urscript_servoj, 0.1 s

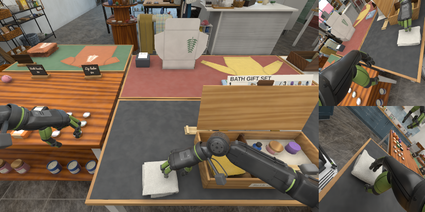R joints 35 43 -59 110 82 -58 -46, 346 -60 46, -1 14 -99, -5 99 14, 50, tips 15 14 124, 24 79 126, 6 80 125, -10 40 66, -22 39 60. L joints 45 89 -44 123 98 -54 -13, 385 304 227, 1 -1 -100, -71 70 -1, 41, tips 15 -19 124, 24 -75 126, 7 -74 125, -10 -40 66, -21 -39 60. Torso joints 463. Base. Head 0 43. Camera 105 1 637, 73 0 -68, 0 -100 0
servoj([0.6060, 0.7493, -1.0221, 1.9233, 1.4300, -1.0097, -0.8089]) # right
rq_move(121) # right
set_thumb([0.015, 0.014, 0.124]) # right
set_index([0.024, 0.079, 0.126]) # right
set_middle([0.006, 0.080, 0.125]) # right
set_ring([-0.010, 0.040, 0.066]) # right
set_little([-0.022, 0.039, 0.060]) # right
servoj([0.7804, 1.5487, -0.7645, 2.1499, 1.7027, -0.9505, -0.2249]) # left
rq_move(147) # left
set_thumb([0.015, -0.019, 0.124]) # left
set_index([0.024, -0.075, 0.126]) # left
set_middle([0.007, -0.074, 0.125]) # left
set_ring([-0.010, -0.040, 0.066]) # left
set_little([-0.021, -0.039, 0.060]) # left
set_torso([0.463])
set_base([0.000, 0.000, 0.0000])
set_head([0.0003, 0.7495])

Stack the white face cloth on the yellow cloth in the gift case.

servoj([0.5915, 0.7393, -1.0291, 1.8974, 1.4227, -0.9936, -0.8350]) # right
rq_move(122) # right
set_index([0.024, 0.079, 0.125]) # right
set_little([-0.021, 0.039, 0.060]) # right
rq_move(148) # left
set_middle([0.007, -0.075, 0.125]) # left
set_ring([-0.010, -0.040, 0.065]) # left
set_base([0.000, 0.000, -0.0001])
